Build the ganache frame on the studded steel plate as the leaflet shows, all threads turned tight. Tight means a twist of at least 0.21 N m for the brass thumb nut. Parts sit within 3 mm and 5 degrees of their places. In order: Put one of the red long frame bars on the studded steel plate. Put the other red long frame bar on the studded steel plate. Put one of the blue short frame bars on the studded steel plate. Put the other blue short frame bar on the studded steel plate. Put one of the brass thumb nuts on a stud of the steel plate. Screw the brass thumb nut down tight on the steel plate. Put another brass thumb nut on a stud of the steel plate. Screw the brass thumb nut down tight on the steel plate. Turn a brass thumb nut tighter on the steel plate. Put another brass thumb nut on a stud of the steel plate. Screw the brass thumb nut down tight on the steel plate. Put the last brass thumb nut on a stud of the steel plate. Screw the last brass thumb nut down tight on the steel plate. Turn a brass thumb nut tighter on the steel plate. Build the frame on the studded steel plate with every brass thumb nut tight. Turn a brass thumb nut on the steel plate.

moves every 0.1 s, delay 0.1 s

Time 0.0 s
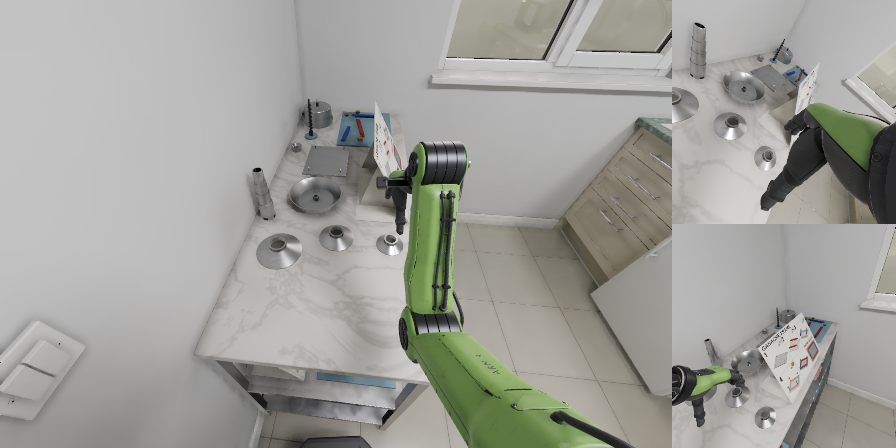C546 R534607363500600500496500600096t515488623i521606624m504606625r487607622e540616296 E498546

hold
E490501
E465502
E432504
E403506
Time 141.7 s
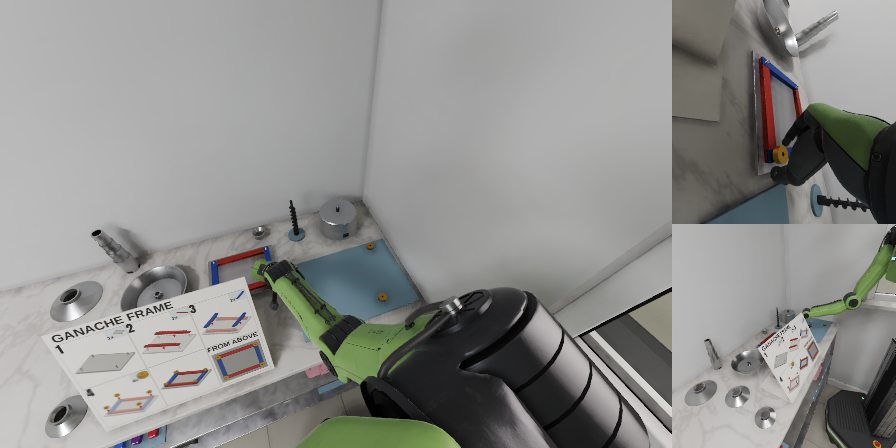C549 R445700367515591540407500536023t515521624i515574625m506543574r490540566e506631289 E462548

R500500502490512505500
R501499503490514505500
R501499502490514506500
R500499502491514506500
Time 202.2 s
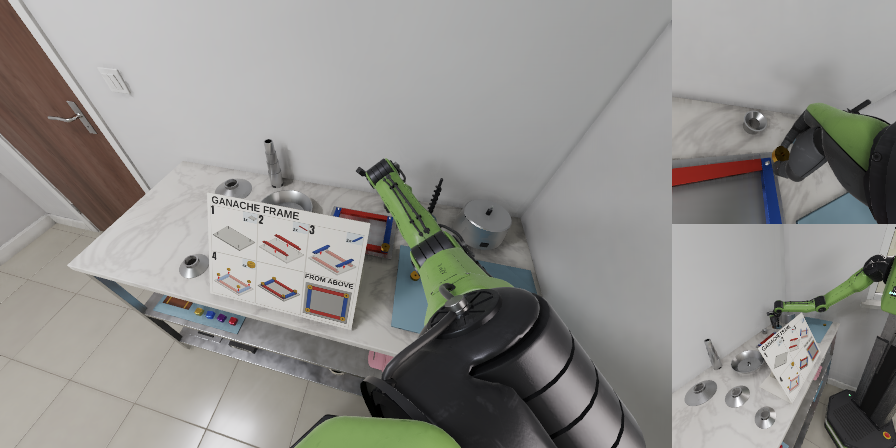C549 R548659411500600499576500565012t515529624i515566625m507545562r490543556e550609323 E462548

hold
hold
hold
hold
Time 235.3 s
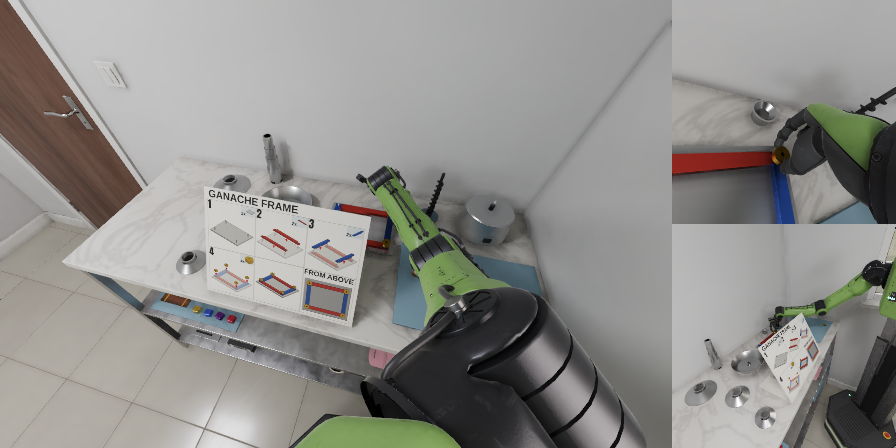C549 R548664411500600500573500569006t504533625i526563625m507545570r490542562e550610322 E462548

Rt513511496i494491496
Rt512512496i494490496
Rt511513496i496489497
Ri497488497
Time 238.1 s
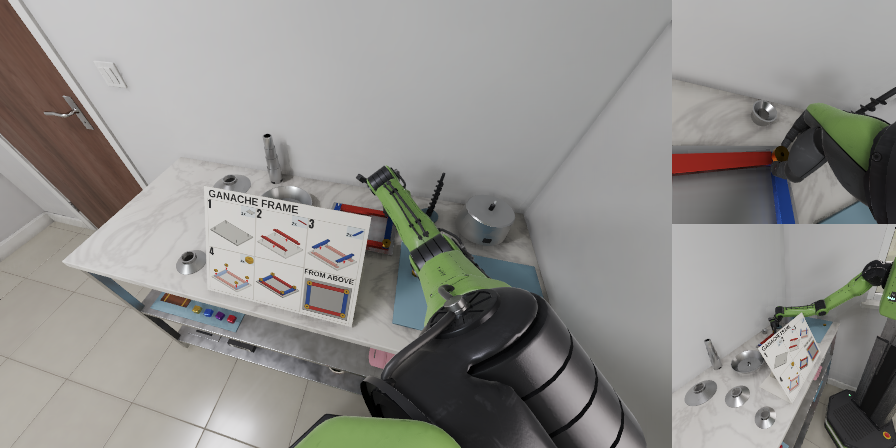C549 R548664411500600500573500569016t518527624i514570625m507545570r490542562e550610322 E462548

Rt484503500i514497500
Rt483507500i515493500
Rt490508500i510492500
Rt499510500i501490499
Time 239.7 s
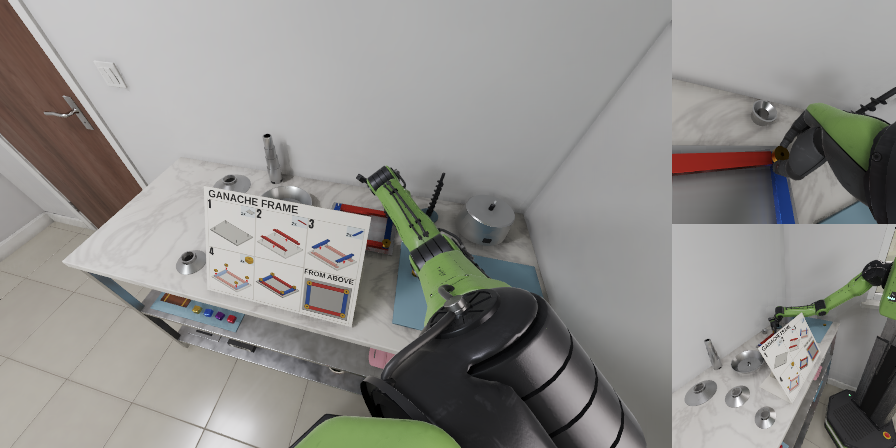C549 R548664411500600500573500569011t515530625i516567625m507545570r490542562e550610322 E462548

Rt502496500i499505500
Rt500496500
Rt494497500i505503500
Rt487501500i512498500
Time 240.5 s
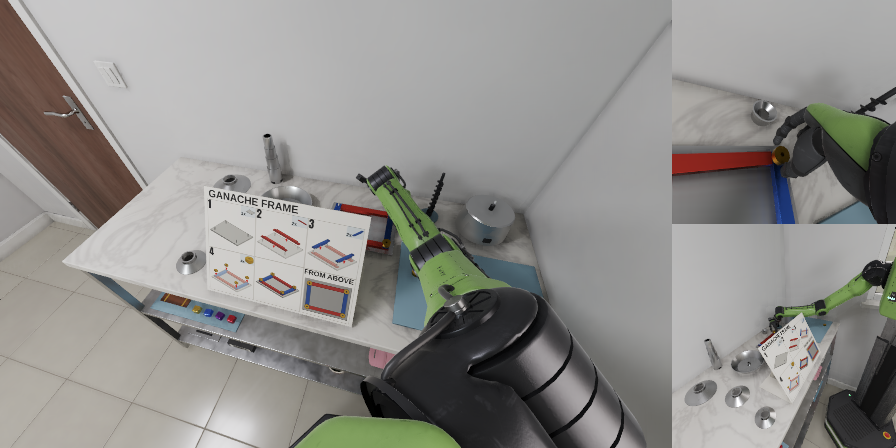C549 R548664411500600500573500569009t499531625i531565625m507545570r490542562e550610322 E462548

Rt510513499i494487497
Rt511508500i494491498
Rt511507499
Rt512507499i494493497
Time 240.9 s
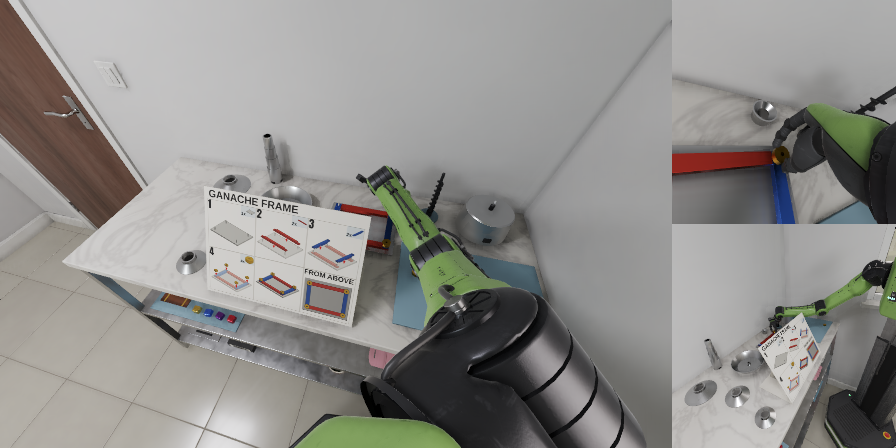C549 R548664411500600500573500569002t502535625i529560625m507545570r490542562e550610322 E462548

Rt512508498i494492497
Rt512509497i493492496
Rt513510496i493491496
Rt513511496i493490496
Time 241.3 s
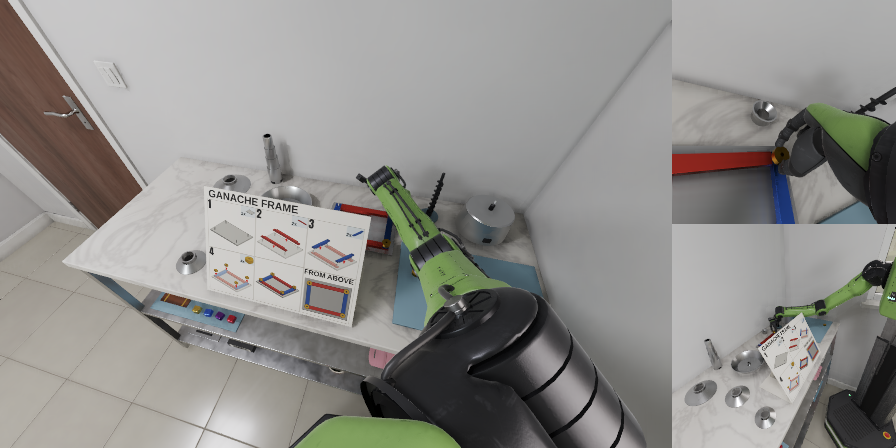C549 R548664411500600500573500569008t507531625i524564625m507545570r490542562e550610322 E462548

Rt511513496i494489496
R499500500t509514496
Rt504500500i497501500
Rt502497499i499504500
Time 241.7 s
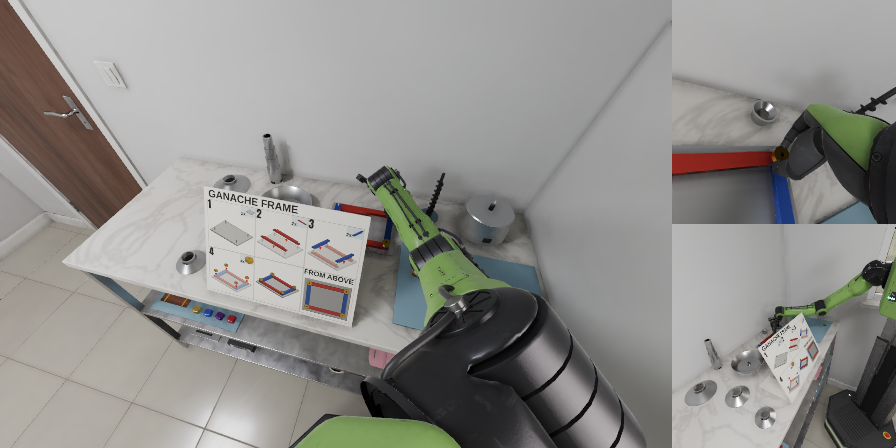C549 R548664411500600500573500569011t516529625i515566625m507545570r490542562e550610322 E462548

Rt501496499i499505500
Rt497497500i502503500
Rt490499500i509500500
Rt484504500i515496500
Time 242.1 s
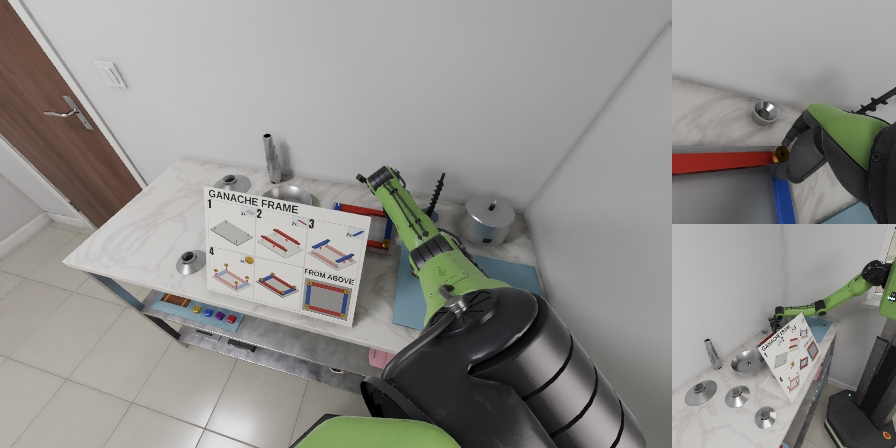C549 R548664411500600500573500569017t515525624i516571625m507545570r490542562e550610322 E462548

Rt484508500i515493500
Rt491509500i508492500
Rt501511500i500490499
Rt509513499i494487497
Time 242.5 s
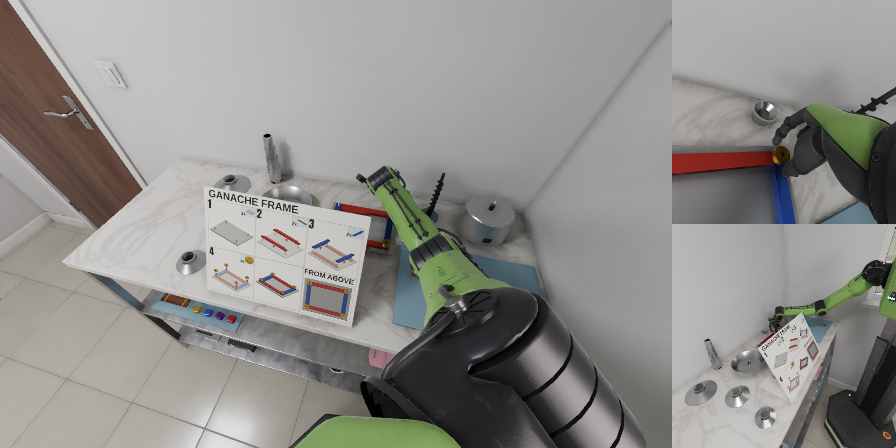C549 R548664411500600500573500569006t499533625i531564625m507545570r490542562e550610322 E462548

Rt510512498i493488496
R500500500t511508499i495492497
Rt512507499i495492497
Rt512508498i494493497
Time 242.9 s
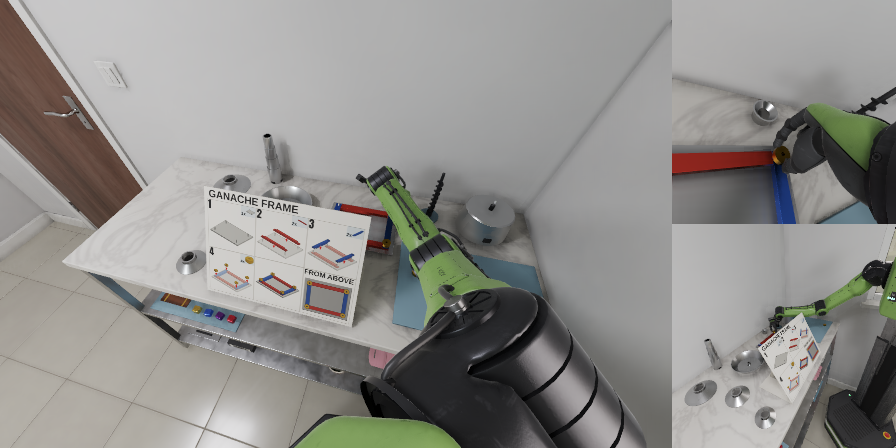C549 R548664411500600500573500569003t502535625i528561625m507545570r490542562e550610322 E462548

Rt513509498i494492497
Rt513510497i493492497
Rt512511496i493490496
Rt512512496i494489496
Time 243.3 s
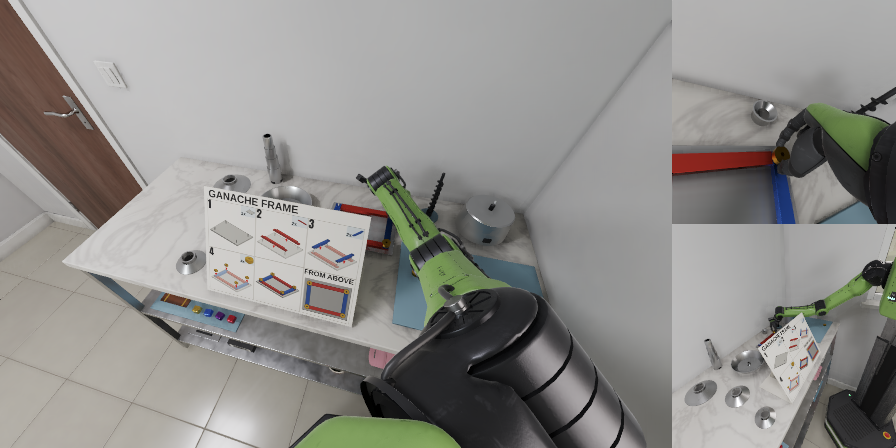C549 R548664411500600500573500569009t508531625i522565625m507545570r490542562e550610322 E462548

Ri496488496
Rt508514496
Rt503498499i498503500
Rt502496499i499505500
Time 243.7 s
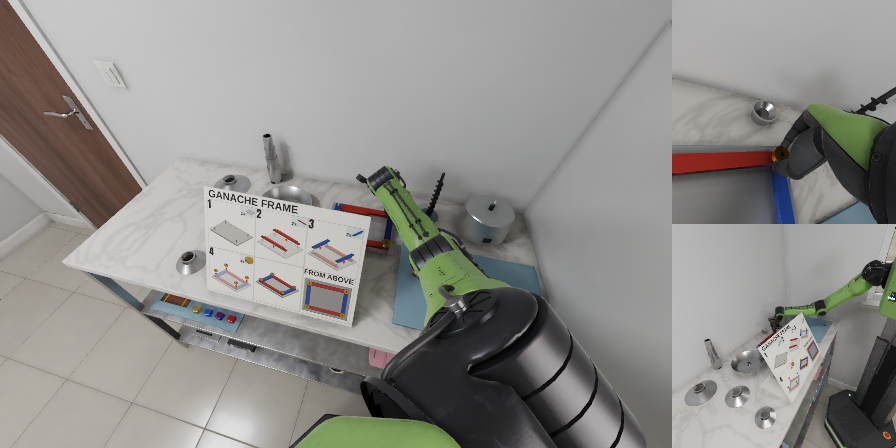C549 R548664411500600500573500569011t516529625i515566625m507545570r490542562e550610322 E462548

Rt499496500i500505500
Rt492498500i506502500
Rt486502500i513498500
Rt483507500i516494500
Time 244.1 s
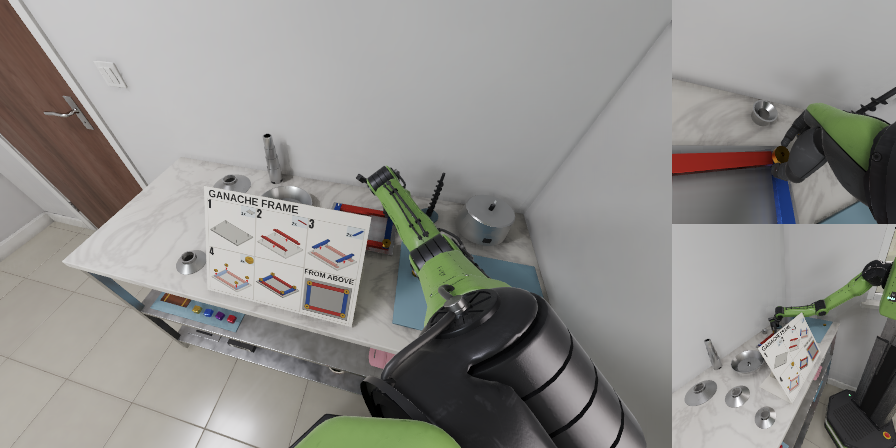C549 R548664411500600500573500569017t513525625i518571625m507545570r490542562e550610322 E462548

Rt488508500i511492500
Rt497510500i503491499
Rt506512499i496488498
Rt510513498i493487496
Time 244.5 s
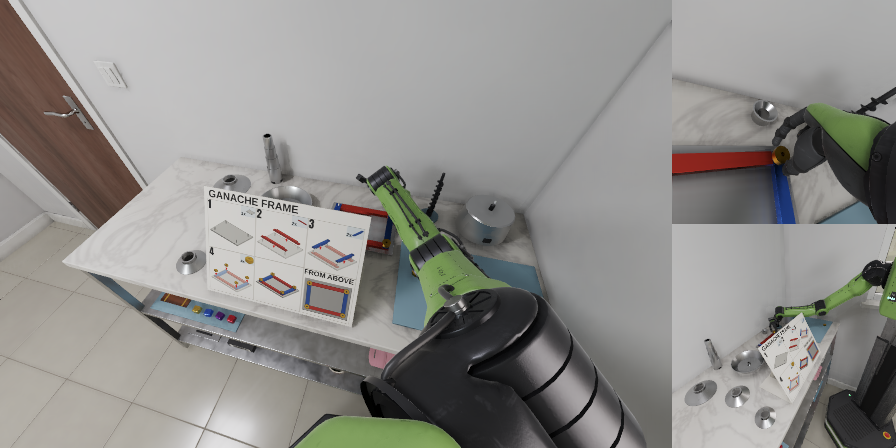C549 R548664411500600500573500569004t499534625i531562625m507545570r490542562e550610322 E462548

Rt511508499i494492497
Rt511507499
Rt512507499i495492497
Rt512509498i494492497
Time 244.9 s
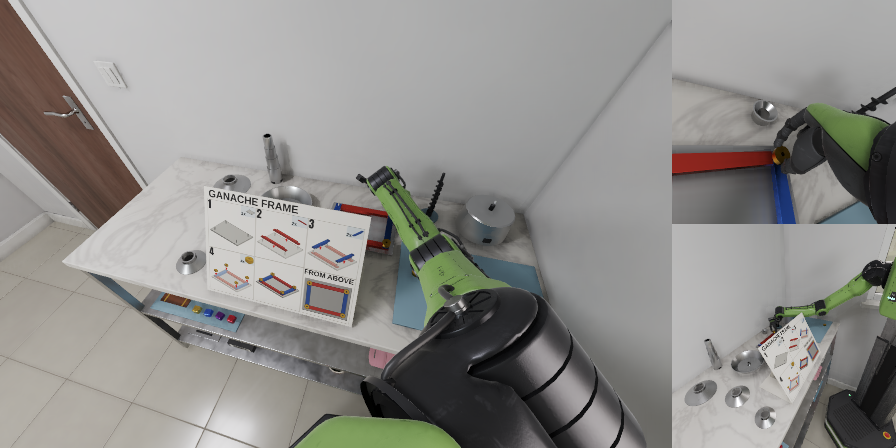C549 R548664411500600500573500569004t503534625i527562625m507545570r490542562e550610322 E462548

Rt512509497i493492497
Rt513510496i493491496
Rt512512496i494490496
Rt511513496i495489497
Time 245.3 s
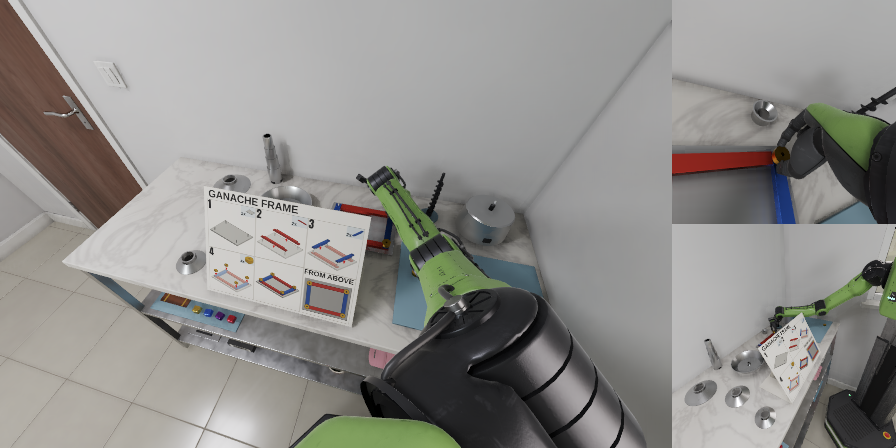C549 R548664411500600500573500569010t510530625i520565625m507545570r490542562e550610322 E462548

Rt509514496
Rt504499499i498501500
Rt502496500i499504500
Rt500495500i499504500
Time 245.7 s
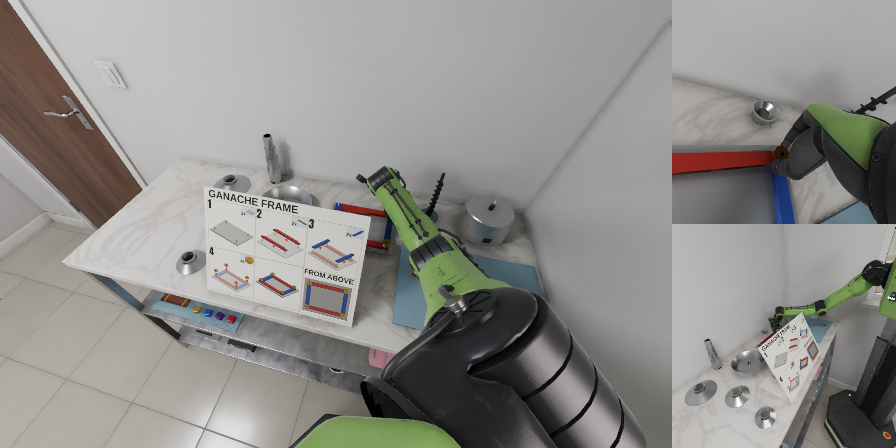C549 R548664411500600500573500569013t517529625i515568625m507545570r490542562e550610322 E462548

Rt495497500i503503500
Rt488500500i511500500
Rt484505500i516495500
Rt485508500i515493500
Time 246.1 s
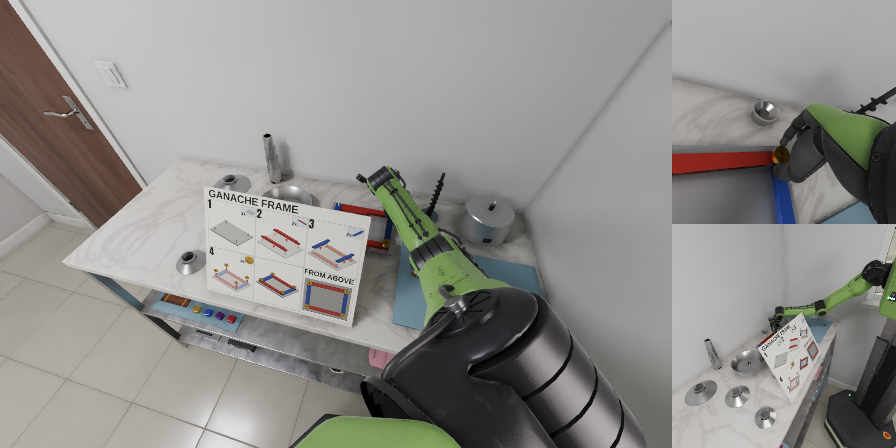C549 R548664411500600500573500569017t510526625i521571625m507545570r490542562e550610322 E462548

Rt493510499i506491499
Rt503512499i498489498
Rt509513499i493487497
Rt512508500
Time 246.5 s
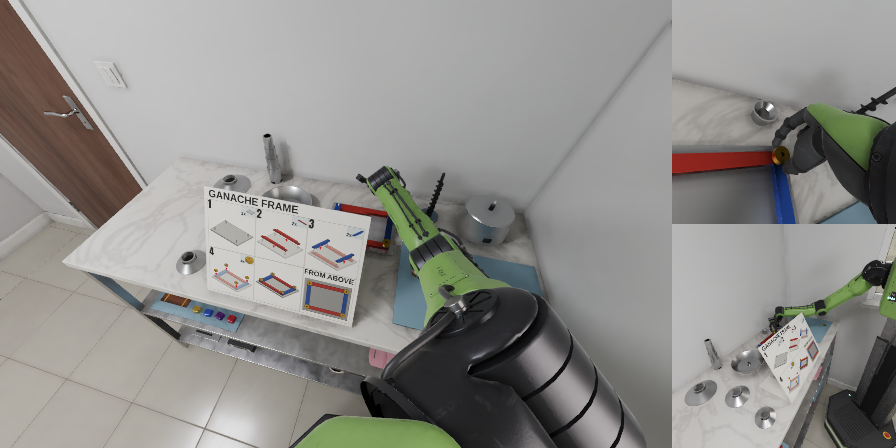C549 R548664411500600500573500569002t500535624i530560624m507545570r490542562e550610322 E462548

Ri495492497
Rt512507499i495493497
Rt512508498i494492497
Rt512509497i493492497
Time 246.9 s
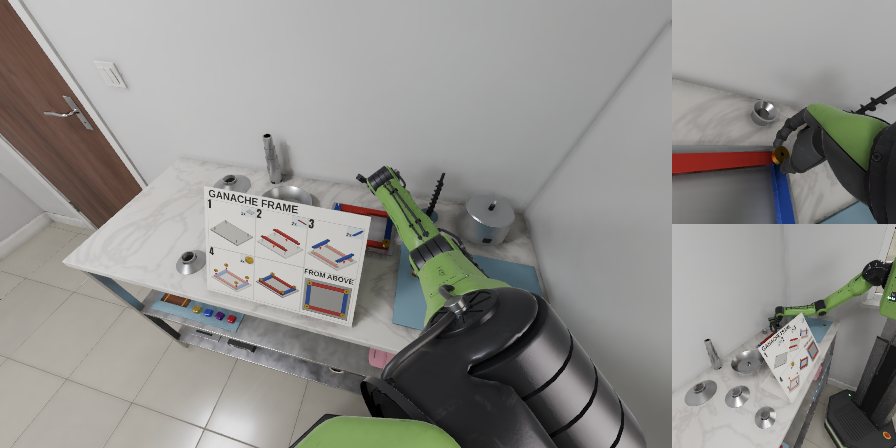C549 R548664411500600500573500569005t504534625i528562625m507545570r490542562e550610322 E462548

Rt512510496i492491496
Rt513511496i493491496
Rt512512496i494489496
Rt510514496
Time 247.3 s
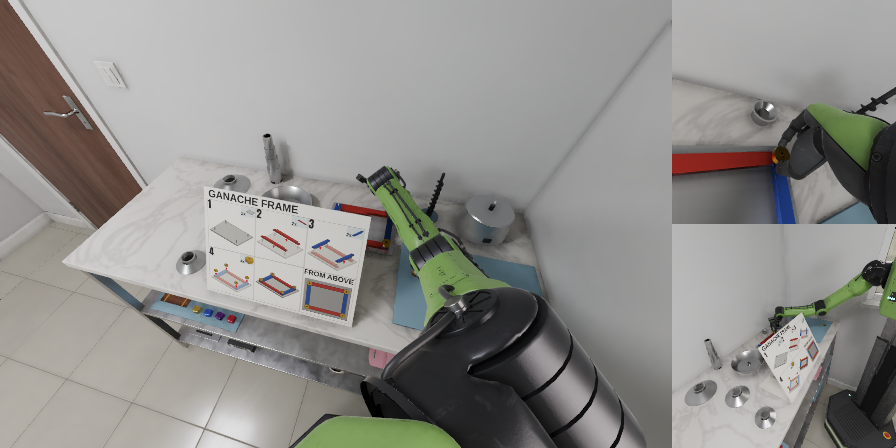C549 R548664411500600500573500569010t511530625i519566625m507545570r490542562e550610322 E462548

Rt505500500i497501500
Rt503498499i499503500
Rt502496499i499505500
Rt498497500i501503500
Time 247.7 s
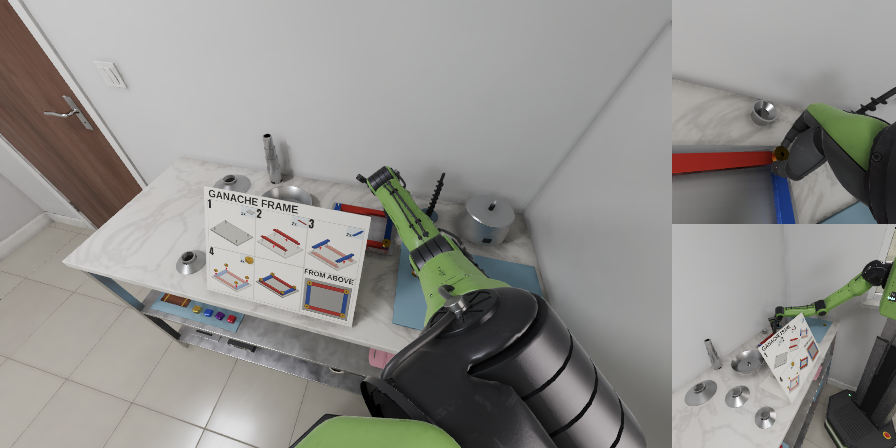C549 R548664411500600500573500569014t517528625i515569625m507545570r490542562e550610322 E462548

Rt491498500i508501500
Rt484503500i514497500
Rt483507500i515493500
Rt489509500i509492500
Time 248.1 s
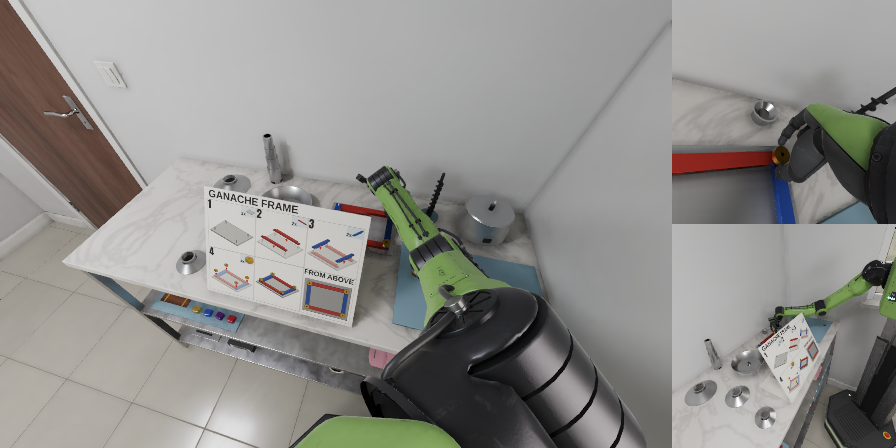C549 R548664411500600500573500569015t506527624i525569625m507545570r490542562e550610322 E462548

Rt499511500i501490499
Rt508513499i495488497
Rt510513498i493488496
R500500500t512508499i495492497
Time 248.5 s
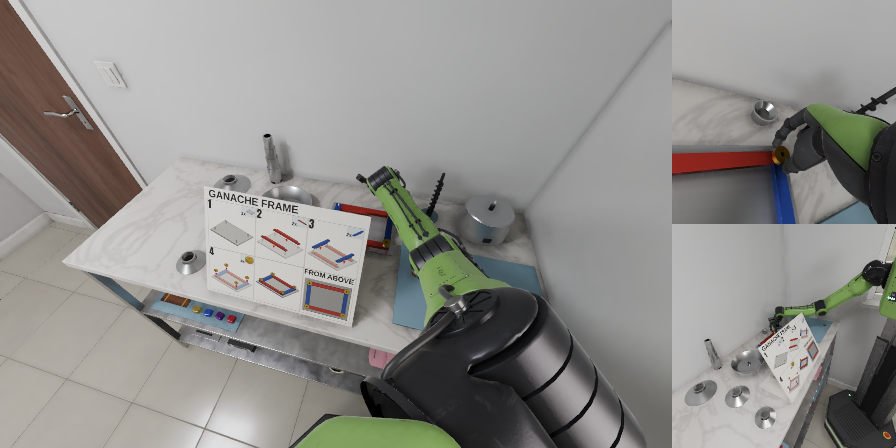C549 R548664411500600500573500569002t500536625i529560625m507545570r490542562e550610322 E462548

Ri495492497
Rt512507498i494492497
Rt512508498i493492497
Rt513509497i493492497
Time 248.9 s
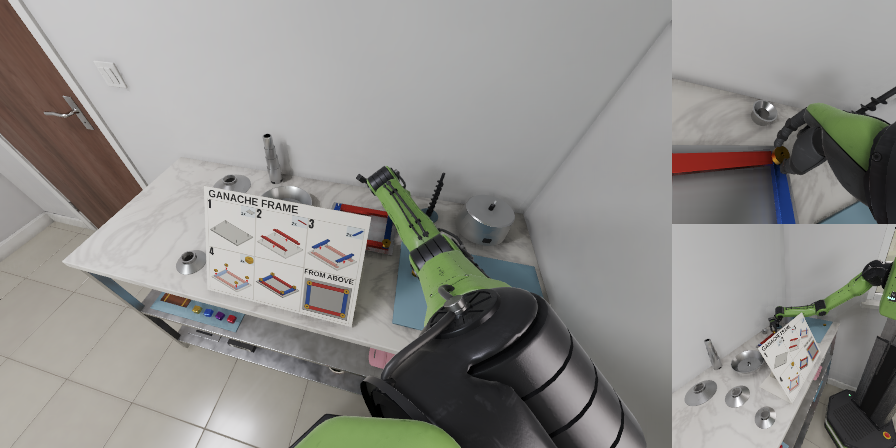C549 R548664411500600500573500569005t504533625i526562625m507545570r490542562e550610322 E462548

R500500500500500500500t513511496i494491496
Rt512512496i494490496
Rt511513496
hold
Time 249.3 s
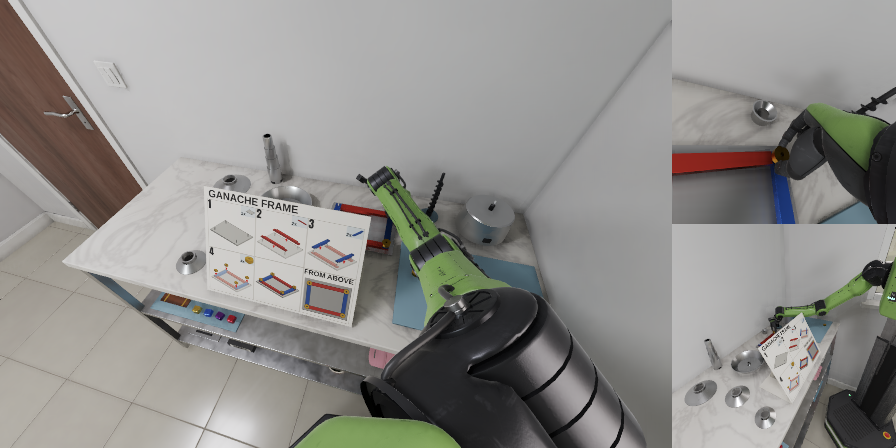C549 R548664411500600500573500569011t513529625i518566625m507545570r490542562e550610322 E462548

Rt503499499i498502500
Rt502496499i499505500
Rt500496499i499505500
Rt494498500i504503500
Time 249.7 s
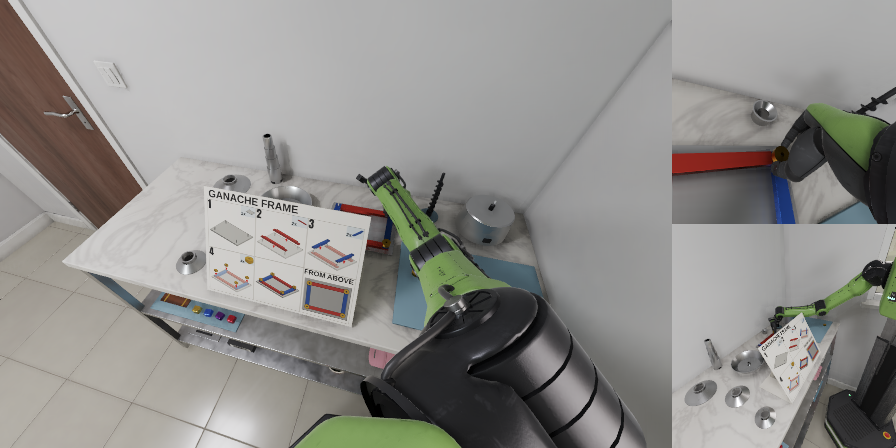C549 R548664411500600500573500569015t517527624i515569625m507545570r490542562e550610322 E462548

Rt487501500i512499500
Rt483506500i516494500
Rt487509500i513492500
Rt495510500i504491499
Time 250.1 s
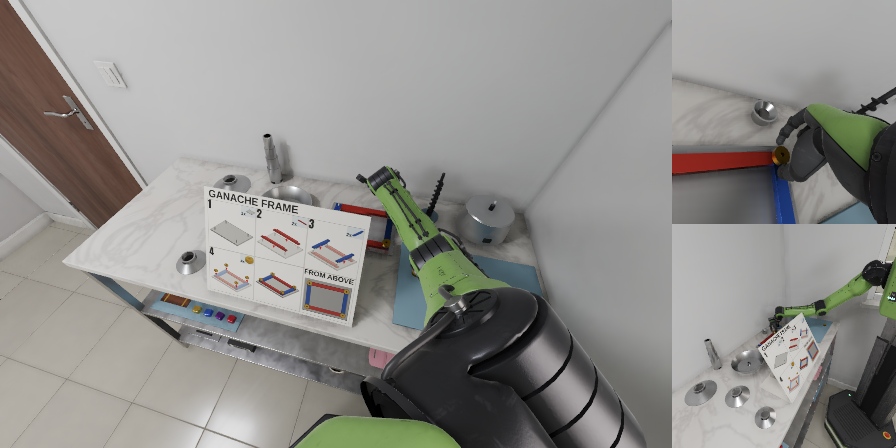C549 R548664411500600500573500569013t503528624i529568625m507545570r490542562e550610322 E462548

Rt505512499i497489498
Rt510513499i493487497
Rt512508500i495491498
Ri495492498
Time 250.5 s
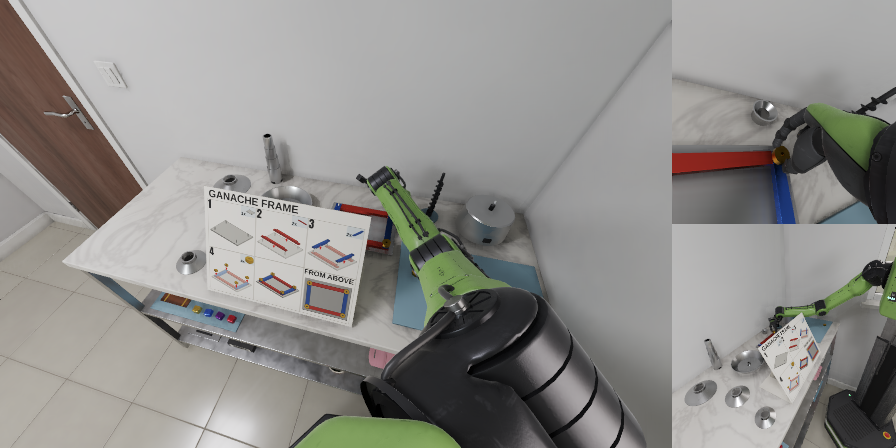C549 R548664411500600500573500569002t501536624i529560625m507545570r490542562e550610322 E462548

Rt512508499i495493497
Rt512509498i494492497
Rt513509497i493492496
Rt513510496i493491496
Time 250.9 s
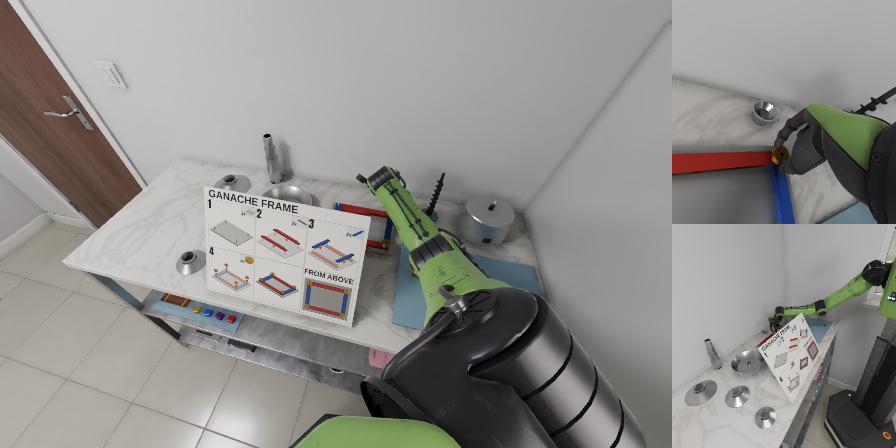C549 R548664411500600500573500569006t505532625i526562625m507545570r490542562e550610322 E462548

Rt513512496i493491496
Rt511513496i494489497
Rt509514496
Rt505500499i497501500
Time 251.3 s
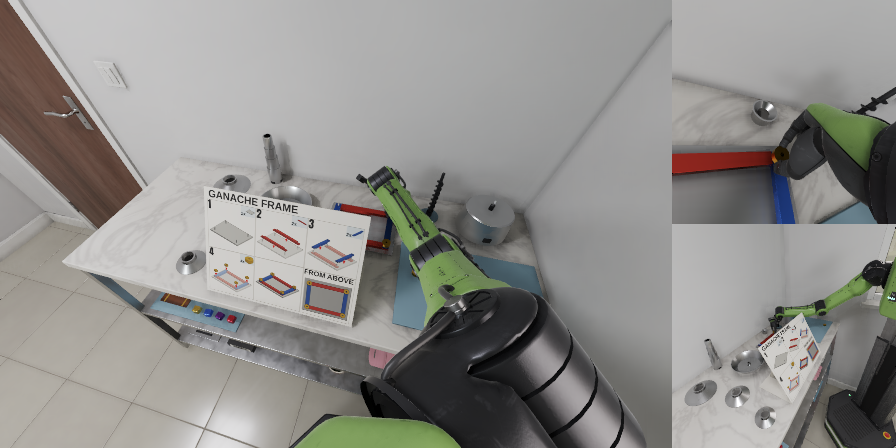C549 R548664411500600500573500569011t514529625i517566625m507545570r490542562e550610322 E462548

Rt503497499i499504500
Rt502496500i499505500
Rt497497500i502504500
Rt489500500i509501500
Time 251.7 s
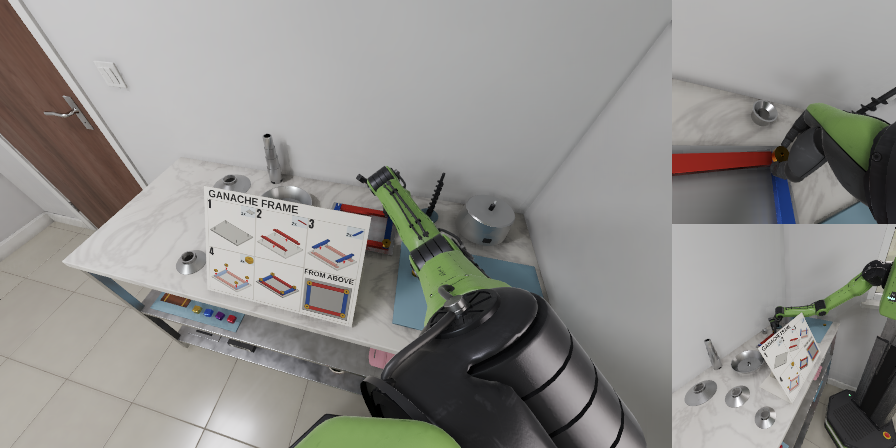C549 R548664411500600500573500569016t518526625i515570625m507545570r490542562e550610322 E462548

Rt484504500i515496500
Rt484507500i515492500
Rt491509500i508491499
Rt501511499i500490498
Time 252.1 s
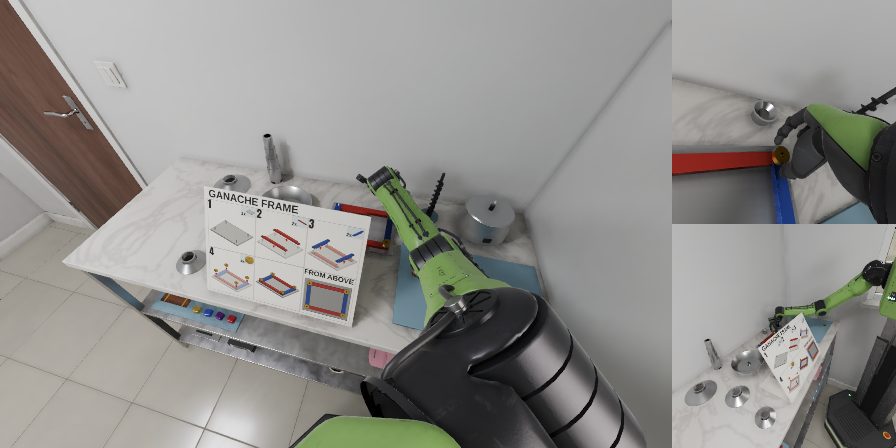C549 R548664411500600500573500569011t500530625i531566625m507545570r490542562e550610322 E462548

Rt509513499i494488497
Rt510513498i493488497
Rt511508499i494492498
R500500500t512507499
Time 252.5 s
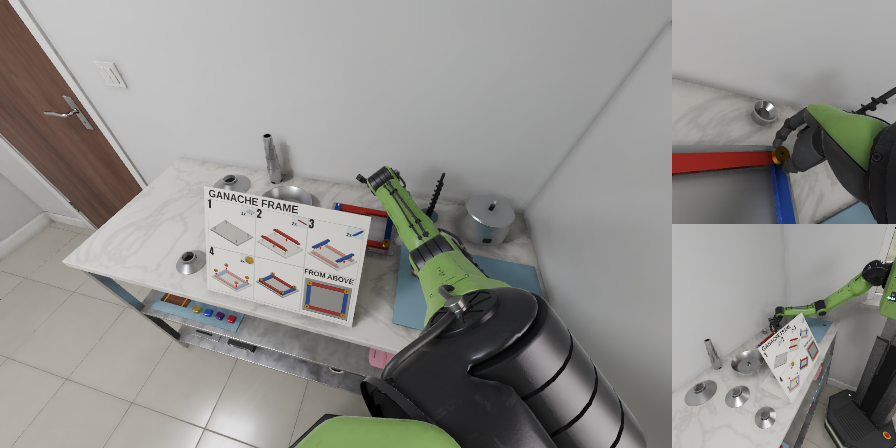C549 R548664411500600500573500569002t500536624i529560625m507545570r490542562e550610322 E462548

Rt513507498i495493496
Rt513509497i494492496
Rt513510497i493492496
Rt513511497i493491497
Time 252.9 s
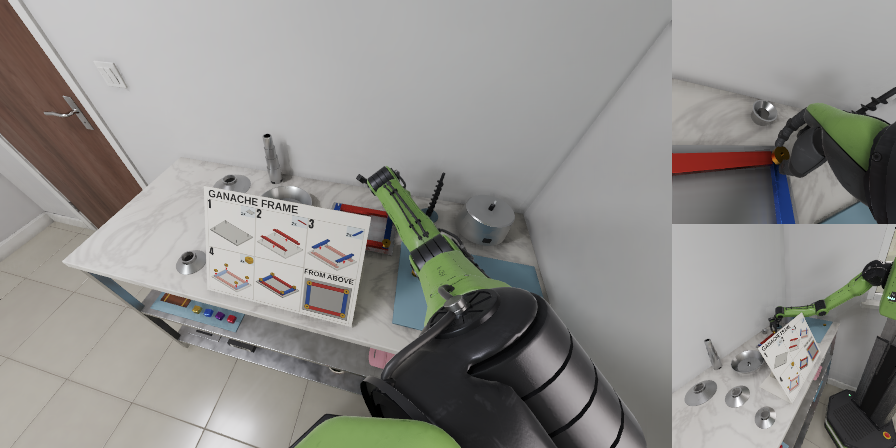C549 R548665411500600500573500569007t506532625i525563625m507545570r490542562e550610322 E462548

Rt512512496i494490497
Rt511513496i496489497
hold
Rt505498500i498503500
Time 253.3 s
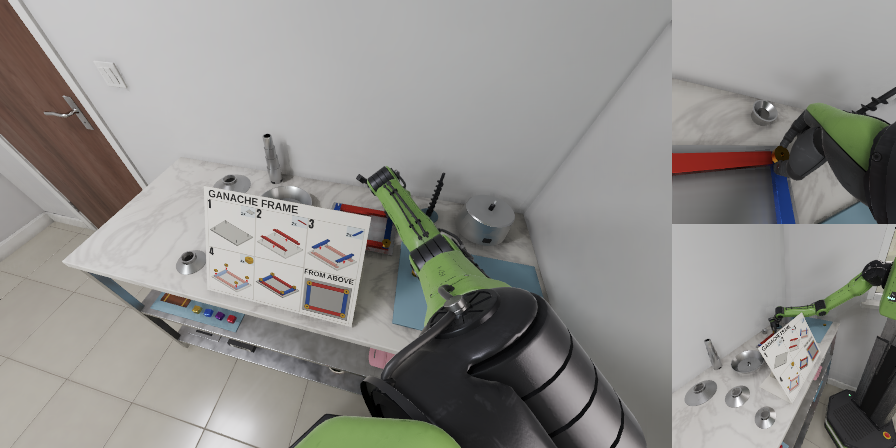C549 R548665411500600500572500569011t514529625i516566625m507545570r490542562e550610322 E462548

Rt504496500i498505500
Rt501496500i499505500
Rt493498500i506502500
Rt486502500i513498500
